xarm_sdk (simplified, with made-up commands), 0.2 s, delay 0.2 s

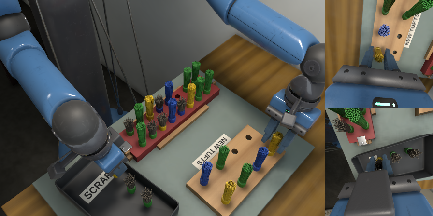R 381 -189 890, -1 24 -97, 100 4 0, 22. L 586 124 894, 1 -24 -97, -100 -4 0, 32. Base. Camera 717 -353 1549, -46 42 -78, 68 74 0
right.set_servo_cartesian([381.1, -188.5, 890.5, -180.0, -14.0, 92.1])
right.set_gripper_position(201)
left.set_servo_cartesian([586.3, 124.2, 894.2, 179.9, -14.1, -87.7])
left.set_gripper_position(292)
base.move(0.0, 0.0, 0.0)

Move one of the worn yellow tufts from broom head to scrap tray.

right.set_servo_cartesian([381.5, -188.6, 871.2, -180.0, -14.0, 92.1])
right.set_gripper_position(300)
left.set_servo_cartesian([586.0, 124.8, 874.6, 180.0, -14.1, -87.8])
left.set_gripper_position(3)
base.move(0.0, 0.1, 0.0)
